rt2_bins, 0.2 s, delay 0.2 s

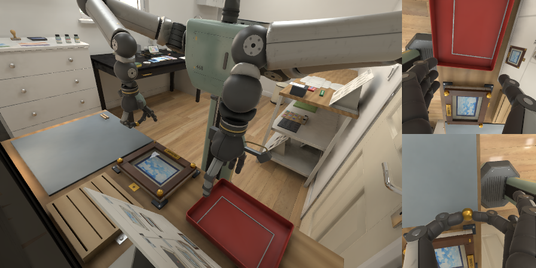R 373 -180 71, -11 -1 -99, -99 -1 11, 12, tips 0 -18 128, 23 79 144, 0 12 130, -23 78 145. L 443 272 143, 1 0 -100, 100 1 1, 105, tips 0 62 145, 23 -60 147, 0 -61 146, -23 -60 147. Base. Camera 763 404 498, -69 -46 -56, -60 79 11

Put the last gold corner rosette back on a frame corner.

0 128 161 126 128 128 128 255 128 128 128 128 128 128 128 128 128 128 128 128 128 128 128 128 128 128 42 128 128 128 128 128 128 128 128 128 128 128 128 128 128 128
